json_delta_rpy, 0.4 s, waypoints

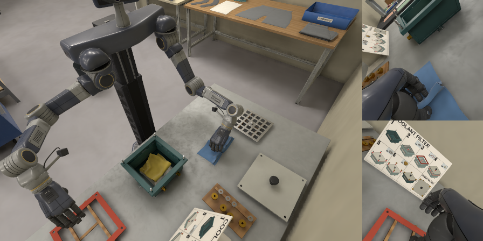R 430 -600 241, 9 0 -100, 100 1 9, 55, tips 15 12 124, 21 82 125, 4 82 125, -13 82 121, -28 84 109. L 566 50 15, 1 -1 -100, 0 100 -1, 16, tips 14 -29 124, 21 -61 125, 4 -60 125, -13 -57 122, -27 -60 110. Base. Camera 850 -464 916, -47 44 -76, 73 68 -5

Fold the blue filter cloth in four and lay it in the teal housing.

{"right": {"position": {"x": 0.1, "y": 0.2, "z": 0.1}, "thumb": {"thumb_x": 0.1, "thumb_y": -0.3, "thumb_z": 0.0}, "index": {"index_x": 0.0, "index_y": 0.2, "index_z": 0.0}, "middle": {"middle_x": 0.0, "middle_y": 0.1, "middle_z": 0.0}, "ring": {"ring_x": 0.0, "ring_y": 0.2, "ring_z": 0.0}, "little": {"little_x": 0.1, "little_y": 0.2, "little_z": 0.0}}, "left": {"position": {"x": -1.0, "y": 1.0, "z": -4.4}, "rotation": {"roll": 0.1, "pitch": 0.2, "yaw": 0.0}, "grip": 0.03, "thumb": {"thumb_x": 0.8, "thumb_y": -7.0, "thumb_z": 0.4}, "index": {"index_x": 0.0, "index_y": 6.5, "index_z": 0.0}, "middle": {"middle_x": 0.0, "middle_y": 6.6, "middle_z": 0.0}, "ring": {"ring_x": -0.1, "ring_y": 9.6, "ring_z": -0.8}, "little": {"little_x": -0.4, "little_y": 9.9, "little_z": 0.1}}}
